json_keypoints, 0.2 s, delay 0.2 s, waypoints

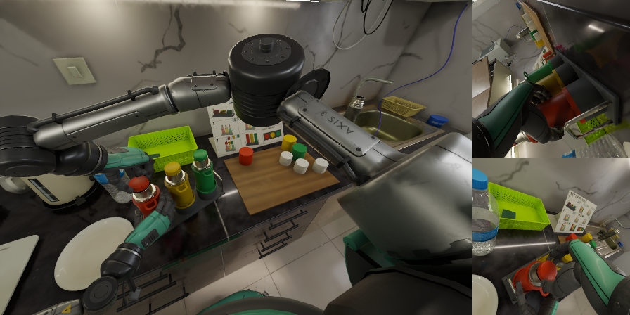R 439 99 224, 0 1 -100, 73 -68 0, 38, tips 15 20 124, 24 72 126, 6 72 125, -10 43 56, -22 41 51. L 433 98 106, 98 12 -17, -13 99 1, 61, tips 15 -9 124, 21 -84 125, 4 -85 125, -13 -85 122, -27 -84 109. Base. Head -23 40. Camera 94 -33 551, 68 -30 -67, -39 -92 1
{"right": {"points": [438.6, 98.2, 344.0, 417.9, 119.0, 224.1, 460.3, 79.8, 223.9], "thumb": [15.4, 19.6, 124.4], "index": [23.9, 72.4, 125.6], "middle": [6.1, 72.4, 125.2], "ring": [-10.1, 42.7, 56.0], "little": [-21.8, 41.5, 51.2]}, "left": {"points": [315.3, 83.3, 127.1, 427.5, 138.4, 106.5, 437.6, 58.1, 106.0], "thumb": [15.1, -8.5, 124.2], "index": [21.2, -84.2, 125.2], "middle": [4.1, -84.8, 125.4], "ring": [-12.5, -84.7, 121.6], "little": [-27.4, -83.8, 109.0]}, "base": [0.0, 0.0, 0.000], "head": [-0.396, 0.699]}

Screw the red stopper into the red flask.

{"right": {"points": [439.4, 98.4, 343.2, 416.6, 120.3, 223.4, 462.5, 78.6, 223.1], "thumb": [15.3, 17.1, 124.5], "index": [23.8, 75.2, 125.2], "middle": [6.1, 75.2, 125.6], "little": [-21.2, 40.8, 52.2]}, "left": {"points": [315.0, 83.3, 127.8, 427.6, 131.5, 106.2, 436.4, 66.5, 106.4], "thumb": [16.1, -38.9, 119.7], "index": [20.2, -68.7, 124.2], "middle": [4.2, -76.5, 123.8], "ring": [-12.2, -81.5, 121.7], "little": [-27.5, -81.3, 109.0]}, "base": [0.0, -0.4, 0.000], "head": [-0.400, 0.696]}
